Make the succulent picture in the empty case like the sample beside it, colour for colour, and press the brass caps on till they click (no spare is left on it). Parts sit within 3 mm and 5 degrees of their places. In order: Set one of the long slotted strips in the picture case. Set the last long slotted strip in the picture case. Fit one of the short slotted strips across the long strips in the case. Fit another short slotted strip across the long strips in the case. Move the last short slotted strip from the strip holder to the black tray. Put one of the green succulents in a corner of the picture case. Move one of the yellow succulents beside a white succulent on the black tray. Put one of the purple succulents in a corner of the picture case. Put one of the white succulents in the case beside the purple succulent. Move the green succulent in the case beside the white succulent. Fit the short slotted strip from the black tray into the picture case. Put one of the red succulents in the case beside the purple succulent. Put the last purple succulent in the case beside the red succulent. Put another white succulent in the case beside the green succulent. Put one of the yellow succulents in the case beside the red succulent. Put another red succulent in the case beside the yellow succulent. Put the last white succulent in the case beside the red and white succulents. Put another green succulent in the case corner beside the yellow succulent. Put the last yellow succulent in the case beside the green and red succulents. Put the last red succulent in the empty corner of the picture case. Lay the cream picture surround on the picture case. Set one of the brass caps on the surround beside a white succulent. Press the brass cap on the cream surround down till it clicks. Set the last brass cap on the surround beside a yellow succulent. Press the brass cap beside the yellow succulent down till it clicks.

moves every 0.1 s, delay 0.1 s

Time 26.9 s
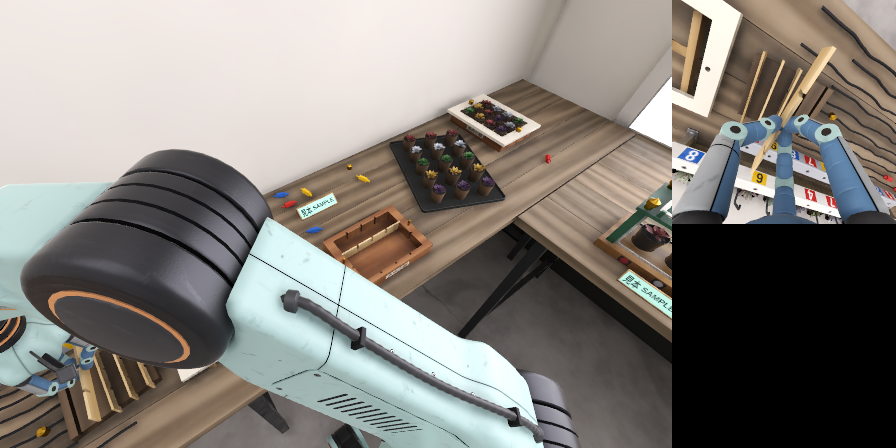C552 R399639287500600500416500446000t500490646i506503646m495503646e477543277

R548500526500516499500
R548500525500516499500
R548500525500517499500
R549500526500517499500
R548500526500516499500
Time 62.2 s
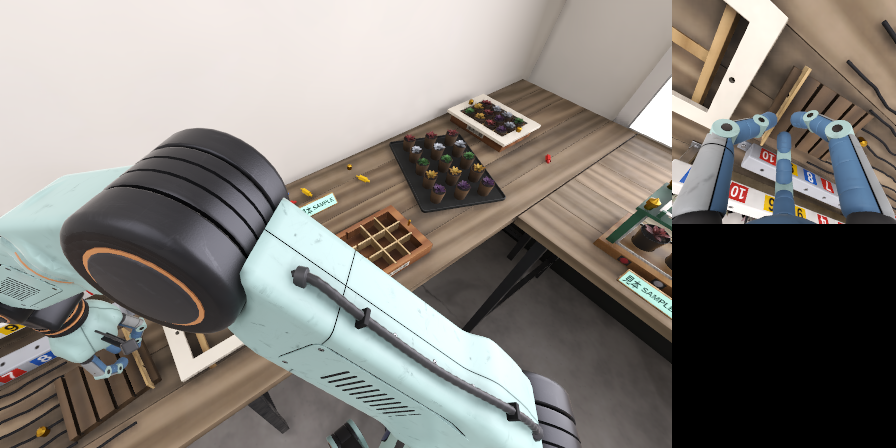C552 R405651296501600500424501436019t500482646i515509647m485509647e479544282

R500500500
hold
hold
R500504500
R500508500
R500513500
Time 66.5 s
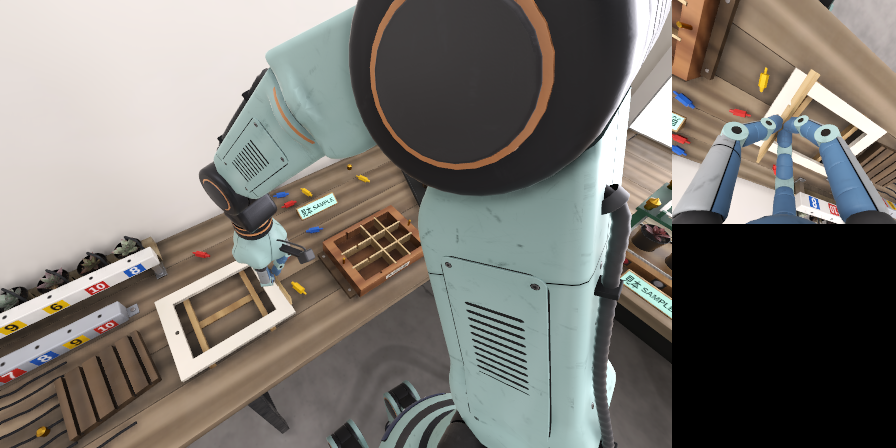C552 R472639331501600501419501441000t500490646i505504646m495504645e521518288

R550500527
R549500526501501499500
R549500526501501499500
R548500526500502498500
R547502526500502498500
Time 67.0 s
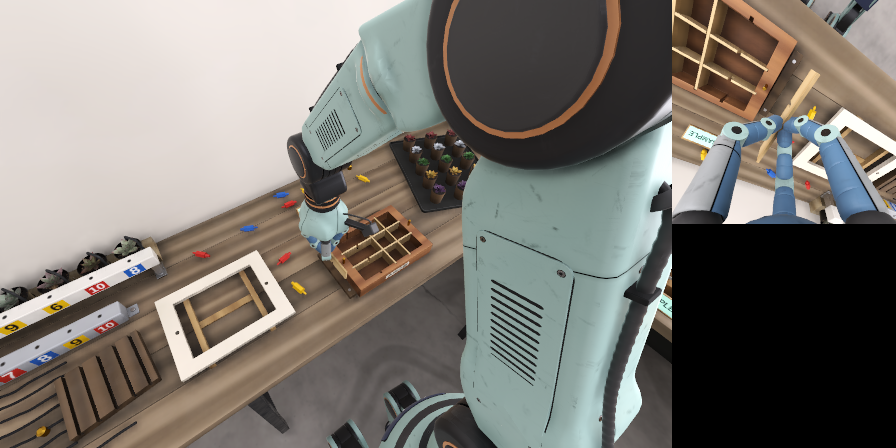C552 R499639345501600502418502443000t500490646i505504646m495504645e529516289

R539514521
R527525515501501499500
R514526509
R505520503
R500511500
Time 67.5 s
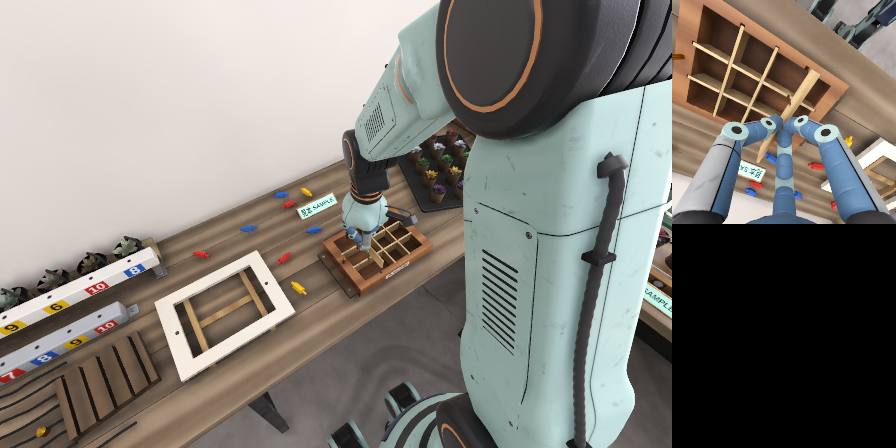C552 R517647355502600502417503445000t500490646i505504646m495504645e531519297

hold
hold
R500500500
hold
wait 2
R500501501499500501500
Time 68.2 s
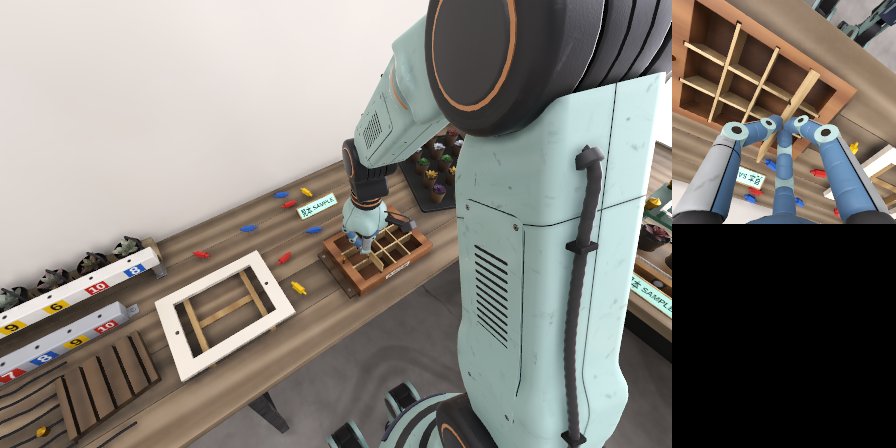C552 R517650355503600502417504445000t500490646i505504646m495504645e531520299

R500503501
R500504500
R500504500
R500505500
R500506500
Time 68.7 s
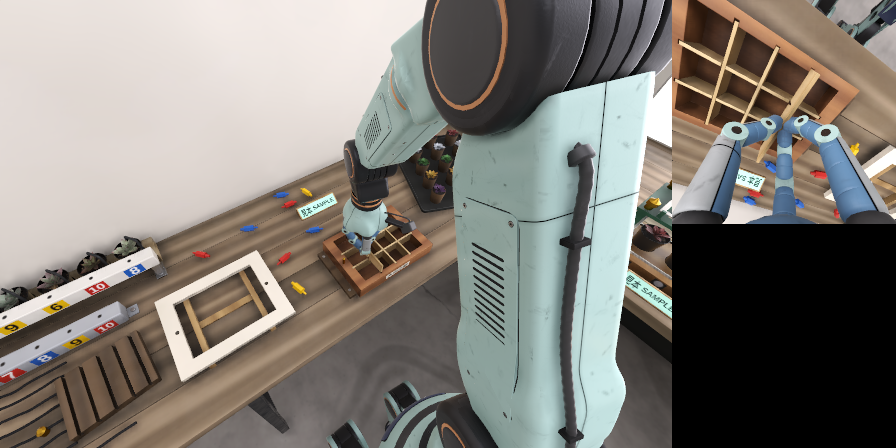C552 R517651355502600501417502445000t500490646i505504646m495504645e530521301

R500505500
R500504500
R500502500
R500501500
R500501500
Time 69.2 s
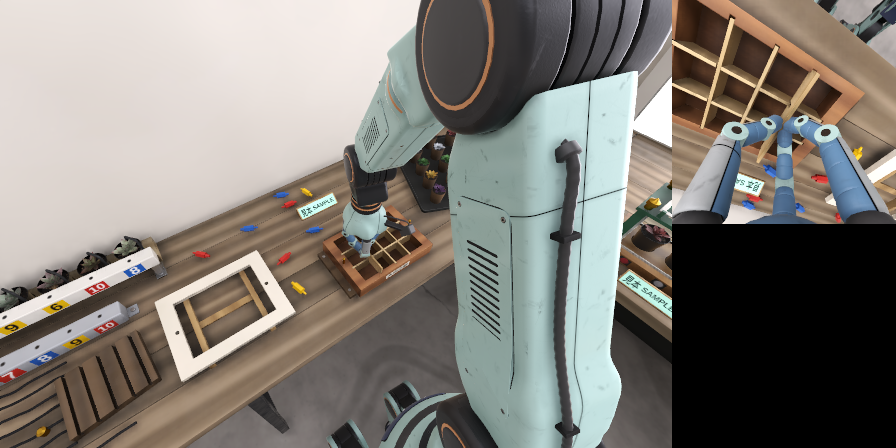C552 R517654355502600501417502445000t500490646i505504646m495504645e530522302

hold
hold
hold
R500501500
R500503500
R500506500
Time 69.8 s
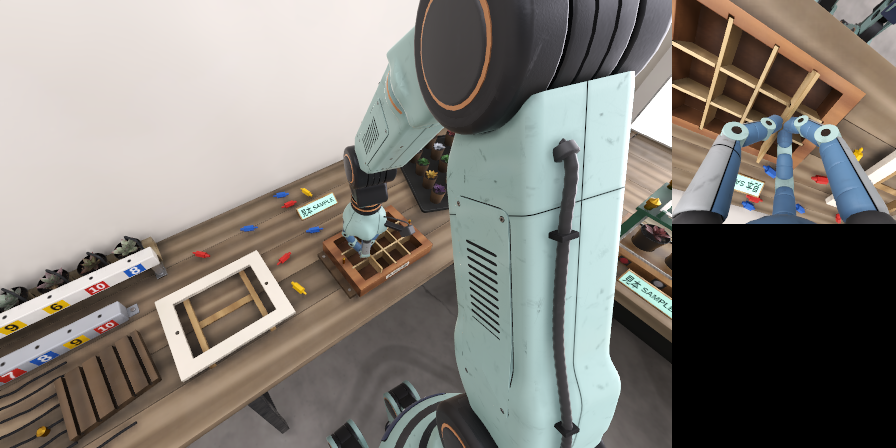C552 R517654355502600501417502445000t500490646i505504646m495504645e530522302

R500507500
R500507500
R500506500
R500504500
hold
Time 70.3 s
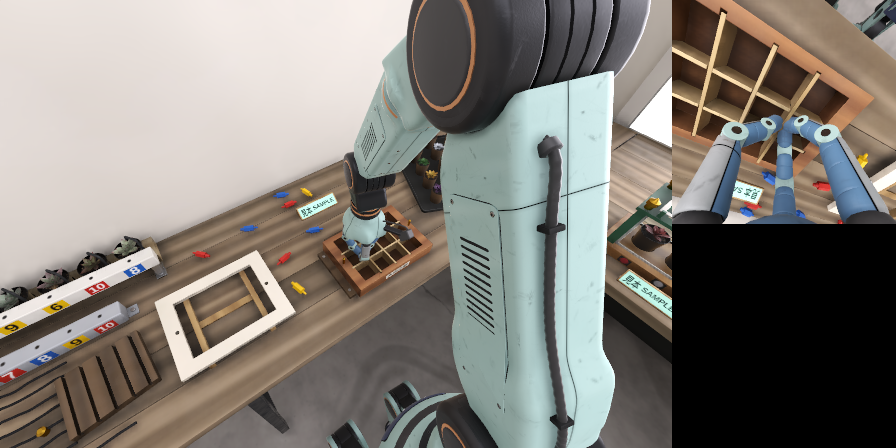C552 R517658355502600501417502445000t500490646i505504646m495504645e529524305

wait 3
R500499500
R500498500
R500497500
R500494500
R500490500
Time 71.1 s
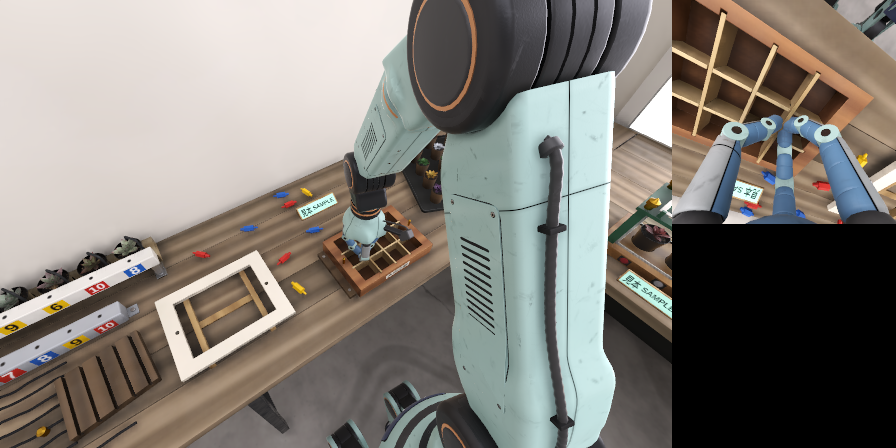C552 R517657355502600501417502445000t500490646i505504646m495504645e529524305

R500484500
R500479500
R500473500
R500469500
R500473500
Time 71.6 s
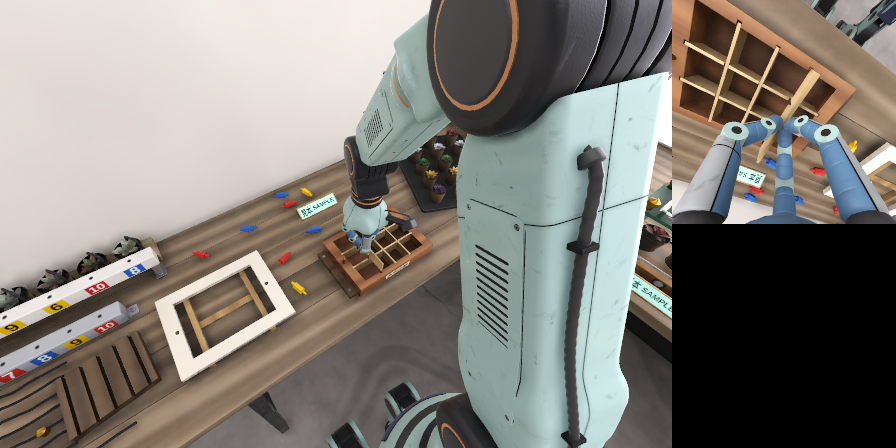C552 R517648355502600501417502445000t500490646i505504646m495504645e531519298

R500481500
R500490501
hold
hold
hold
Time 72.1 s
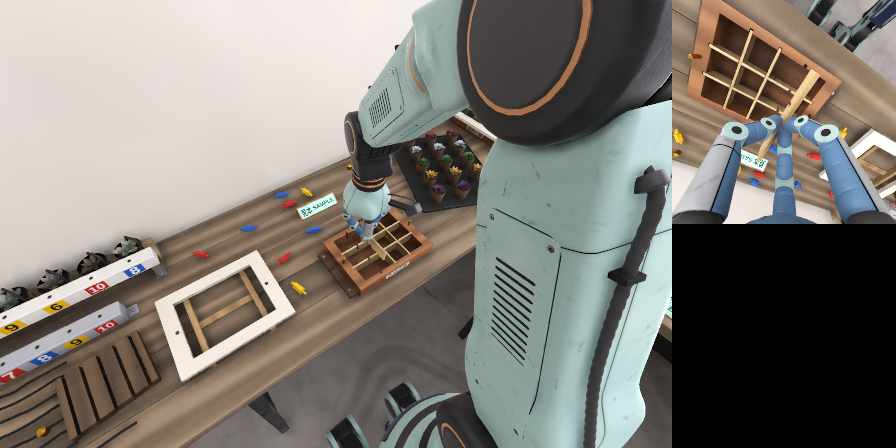C552 R517639355502600501417502445000t500490646i505504646m495504645e533517292

hold
B500496500
B500491500
B500487500
B501483500
B501479500
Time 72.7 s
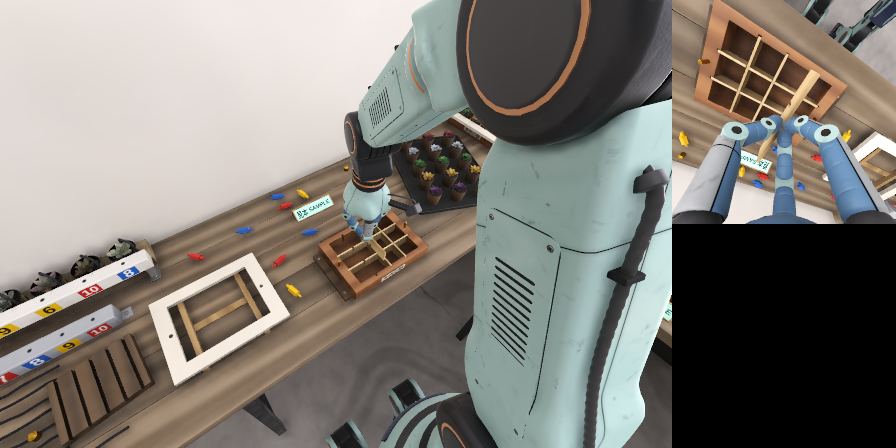C552 R517639355502600501417502445000t500490646i505504646m495504646e532517292

B501475500
B501472500
B501469500
R500500500 B501467500
B501464500
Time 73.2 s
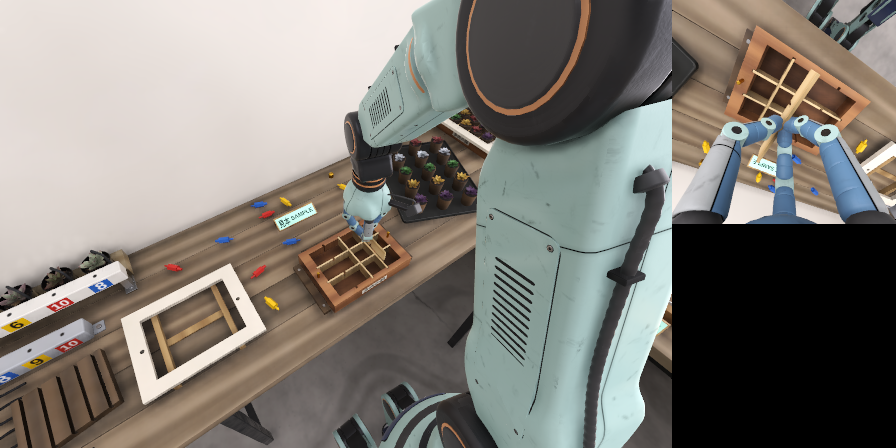C552 R517639355502600501417502445000t500490646i505504646m495504645e532517291

B501463500
B502462500
B502462500
B501462500
B501462500
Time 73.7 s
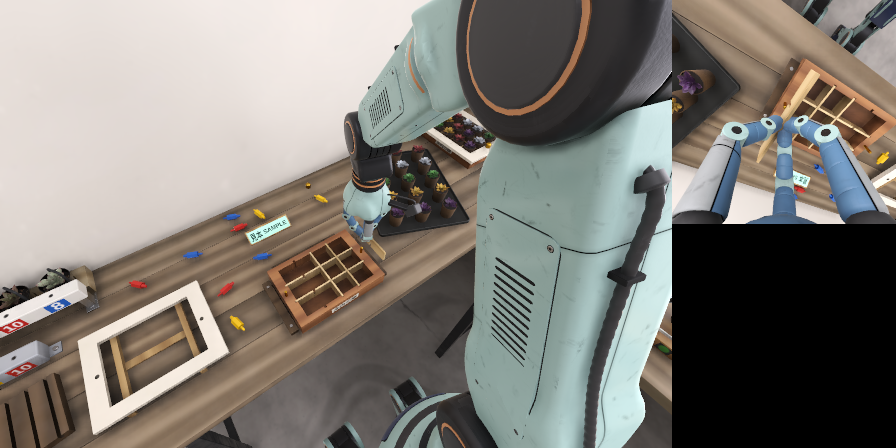C552 R517639355502600501417502445000t500490646i505504646m495504645e531517291

B501464500
B501466500
B501468500
B501470500
B501473500
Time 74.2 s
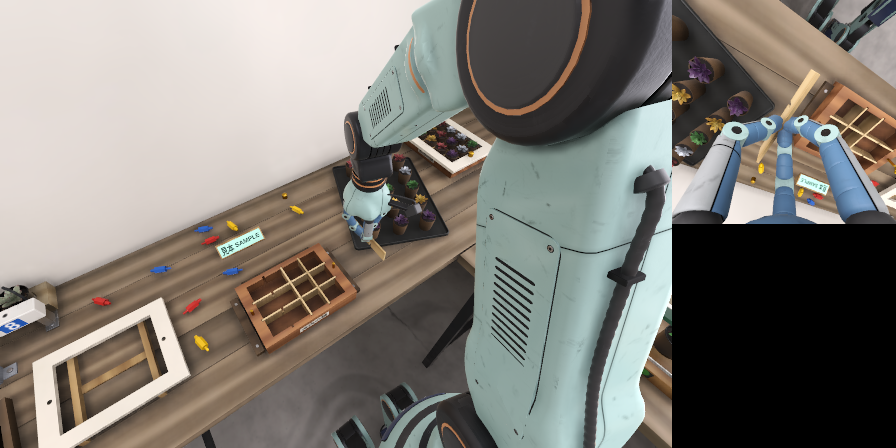C552 R517639355502600501417502445000t500490646i505504646m495504645e532517291

B501477500
B501481500
B501485500
B501489500
B500493500
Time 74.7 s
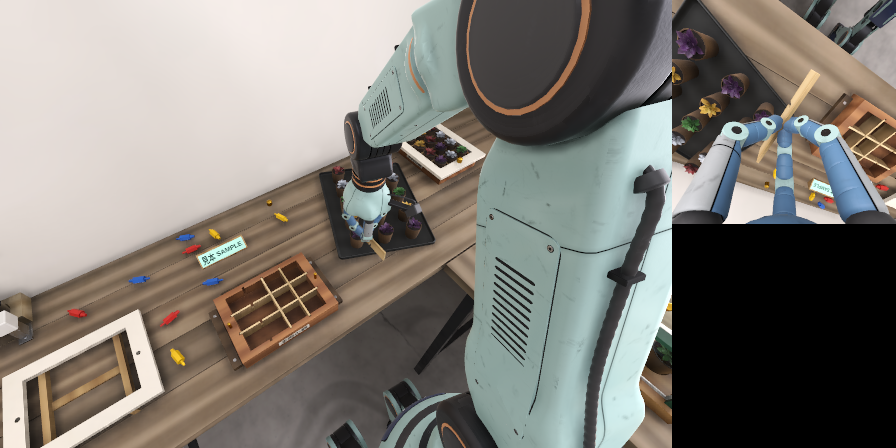C552 R517639355502600501417502445000t500490646i505504646m495504645e532517292

hold
hold
hold
hold
hold
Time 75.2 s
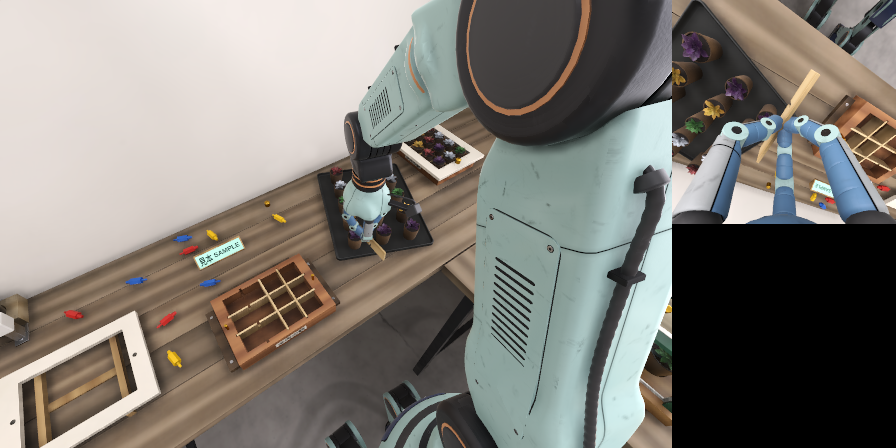C552 R517639355502600501417502445000t500490646i505504646m495504645e533517292

R500500501t500522486i476485479m525485479
R498501506500502500500t500511494i487492491m513492491
R497503514500505500500t500499500i500500501m500500501
R495505525500509500500t500498500i502501500m498501500
R493506534500512501500t500496500i503502500m497502500
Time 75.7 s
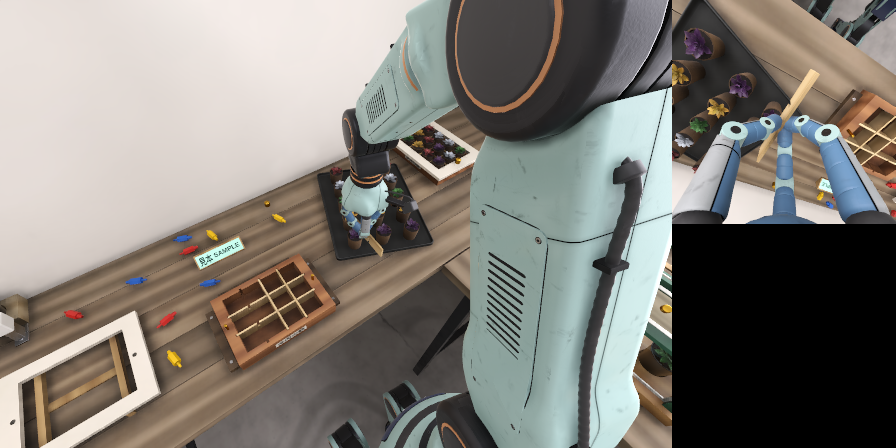C552 R516639359502600501414502449003t500488647i506505647m494505647e532518295

R491507541500514501500t500490499i511506499m490505499
R489508546500516501500t500478499i519510500m481510500
R489509548500517501500t500484500i517509500
R490509546500517501500t500492500
R492507537501515501500i505502500
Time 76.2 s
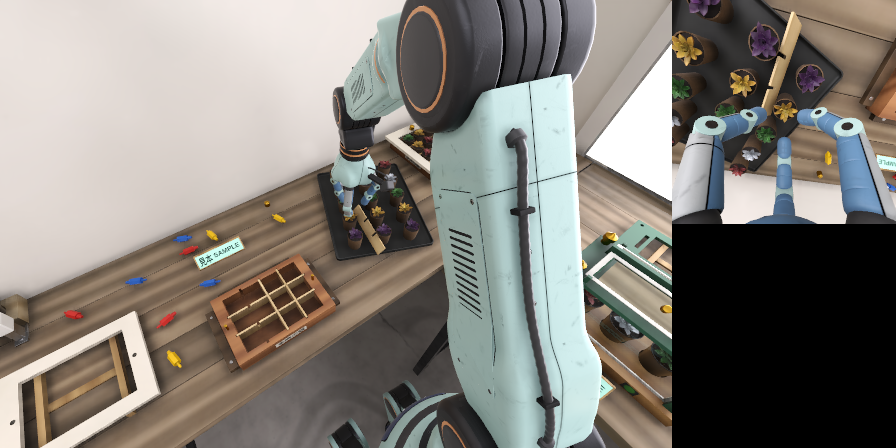C552 R511644383501600499403501476042t500468646i524514646m476514646e529528312

R494505527501512501500m498501500
R496505519501507501500
R497506513
R498504507
R499501502500500500500
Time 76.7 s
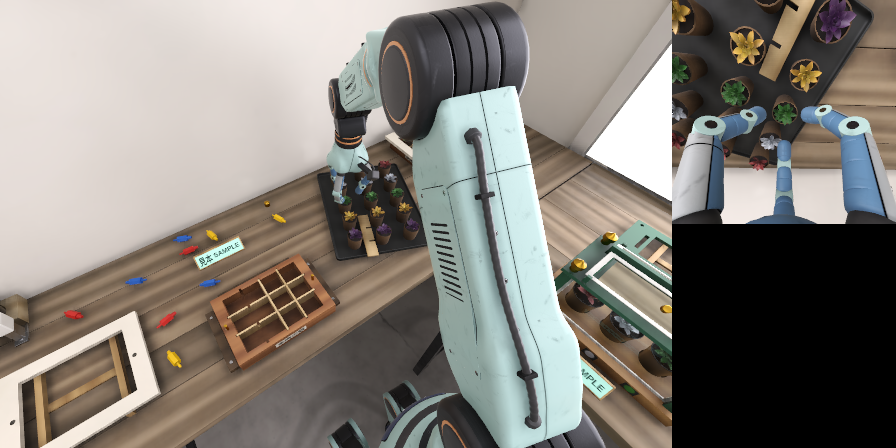C552 R508647394500600500400500490046t500468646i527515646m473516646e527538322

hold
hold
hold
R500504500
R500509499
R500515499
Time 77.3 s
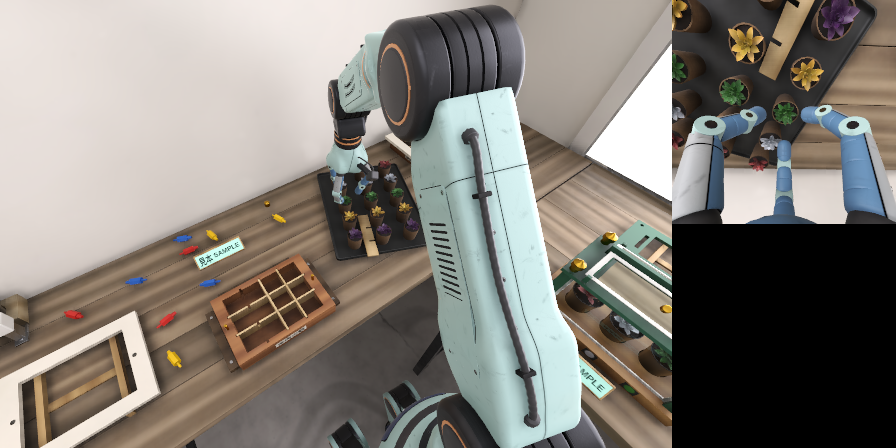C552 R508648395500600500400500490046t500468646i527515646m473516646e526539323

R500518499
R499516499
R499511499
R500505500
hold
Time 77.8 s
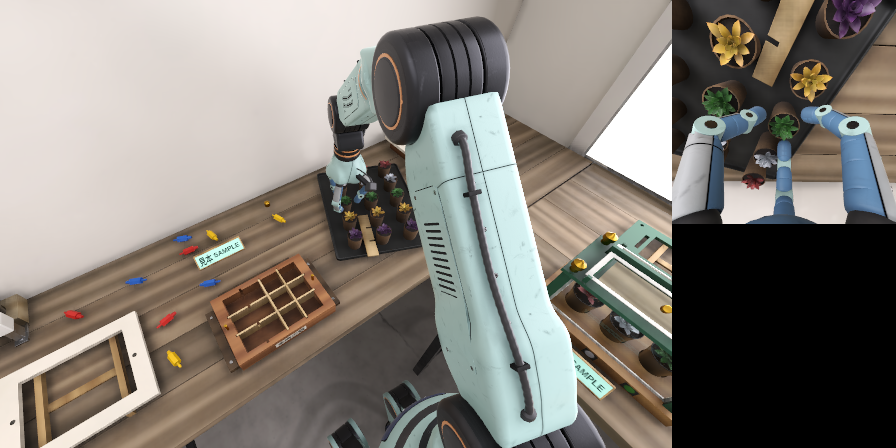C552 R508656394500600500400500490046t500468646i527515646m473516646e526542325

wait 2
Rt500504500i496498500m503498500
hold
Rt500504500i496498500m503498500
Rt500504500i496498500m503498500
Rt500504500i496498500m503498500
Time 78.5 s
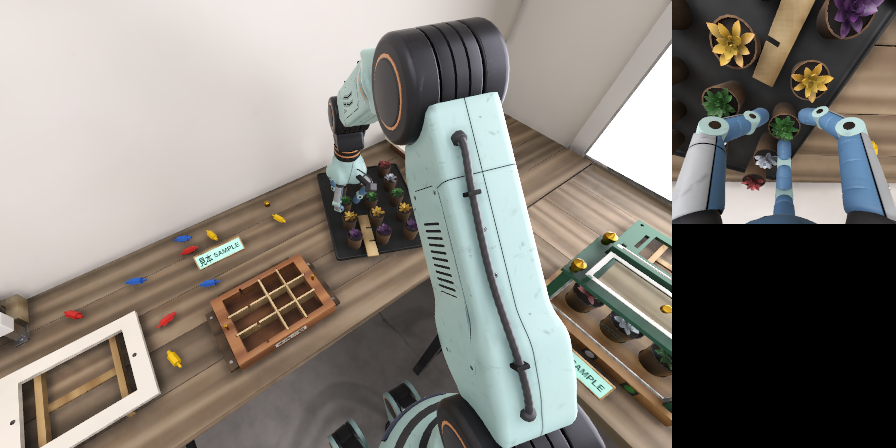C552 R508656394500600500400500490039t500472646i523514646m476514646e526542325

Rt500504500i496497500m503498500
Rt500501500i498499500m501499500
Rt500504498i494496497m505497498
Rt500507497i490494495m510494496
Rt500509497i489493495m511494495
R500496500t500508497i490494496
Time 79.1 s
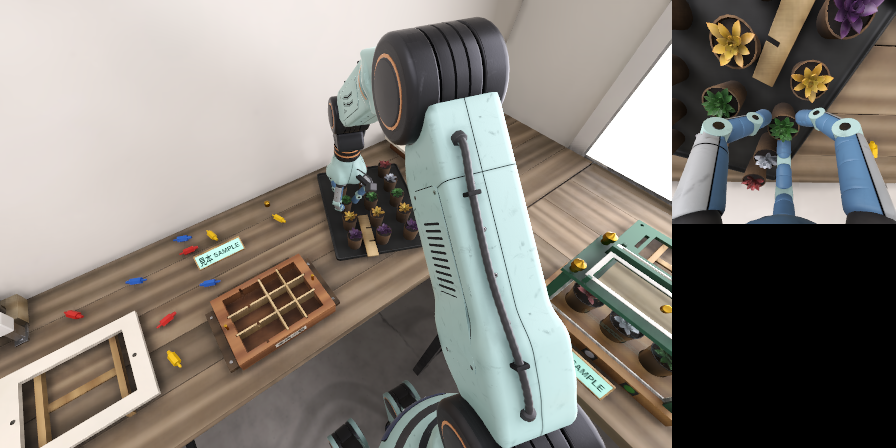C552 R508656394500600500400500490033t500475646i520512646m478513646e526542325

R500489500
R500478500
R500466500
R498461495500501499500
R494463488500504499500
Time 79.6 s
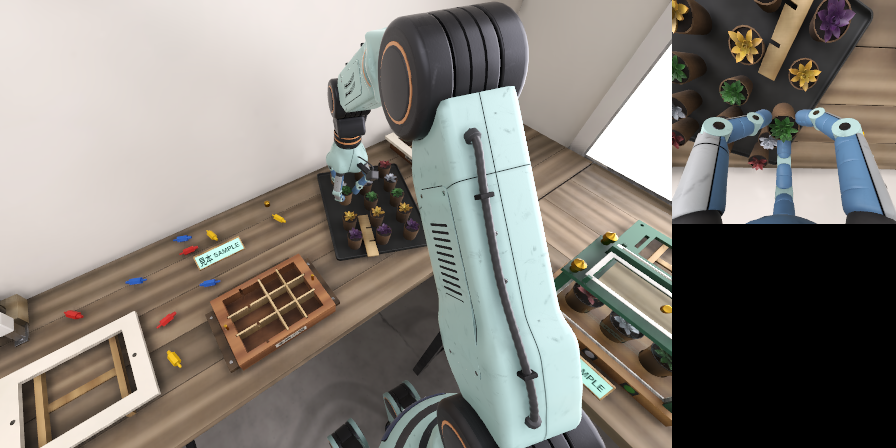C552 R508644394500600500400500490032t500476646i520512646m479513646e527538322

R490474482500508500500
R489487479500514500500
R487496476500517500500
R486500473499518500500
R484500470499519500500
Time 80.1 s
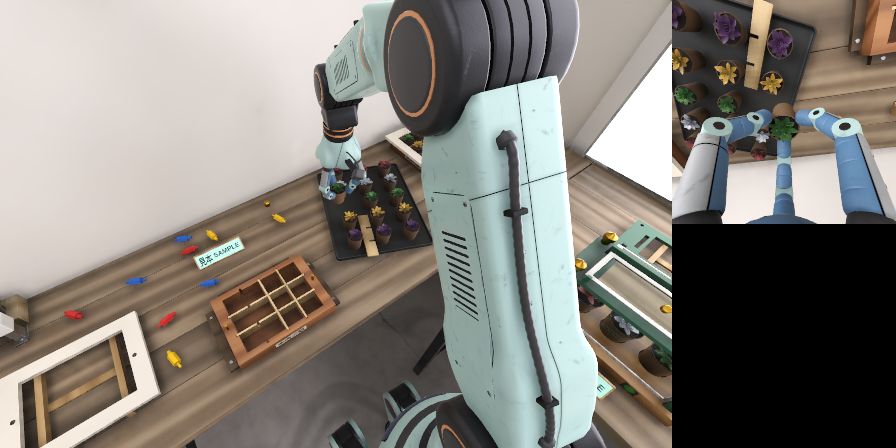C552 R502635383500600501401500512032t500476646i520512646m479513646e526529312

R484500469500519500500
R484500469500518500500
R484500469499518500500
R484500469499518500500
R485500470500518500500
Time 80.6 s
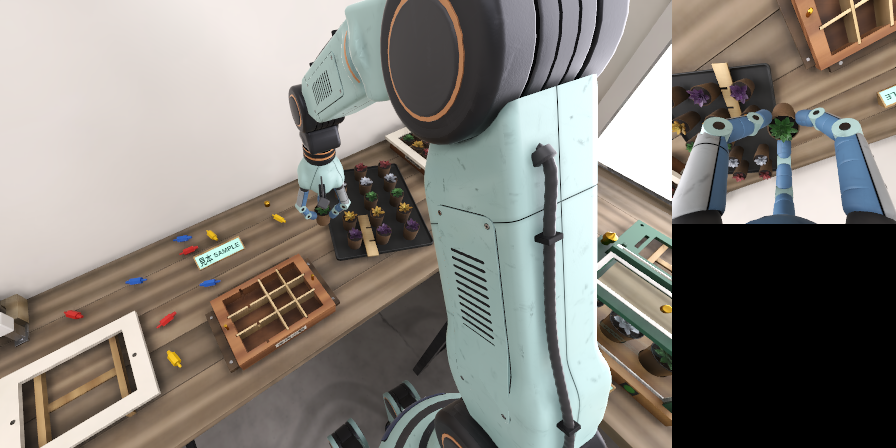C552 R494635367501600500411500546032t500476646i520512646m479513646e525523302

R484500469500519500500
R484500469499519501500
R484500470499518501500
R485501470499518500500
R485500470500518500500
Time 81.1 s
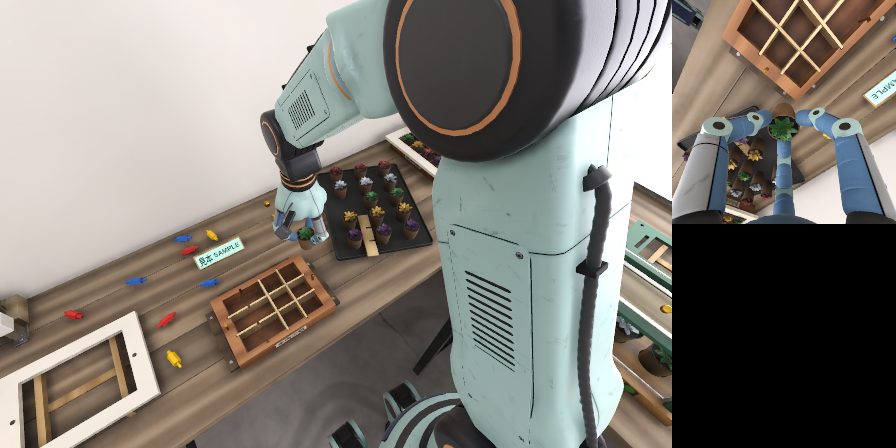C552 R485635350500600500432500573032t500476646i520512646m479513646e524519293

R484500470500518500500
R484500469499519500500
R484500469499519500500
R484500469500518500500
R484500470500518500500
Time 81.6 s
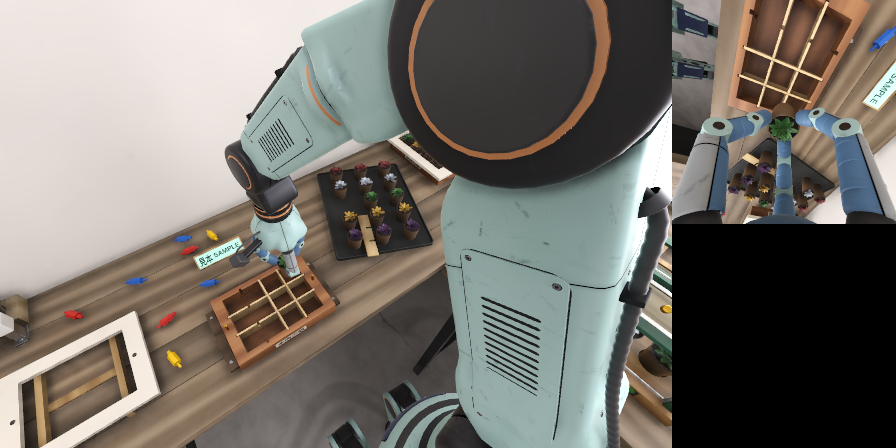C552 R476635333501600501460500592032t500476646i520512646m479513646e524517287

R485500470499519500500
R485500470499519501500
R484500470500518501500
R484500470500518500500
R485500472499518500500
